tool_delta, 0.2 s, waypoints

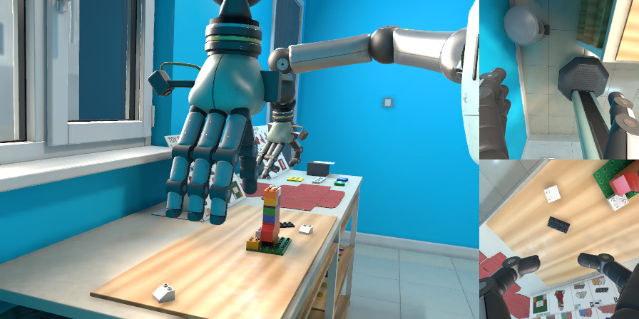R 142 178 1276, 11 98 16, -76 18 -62, 43, tips 0 -32 129, 23 103 129, 0 29 130, -23 102 129. L -9 94 472, 0 100 0, 36 0 93, 126, tips 0 76 145, 23 -74 147, 0 -74 147, -23 -74 147. Base. Camera 373, 1 12 99, 100 -5 0

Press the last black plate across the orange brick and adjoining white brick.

R493492517500504535501t500500500i500501500m500500499r500500500 L500500500500500500500 B500500500
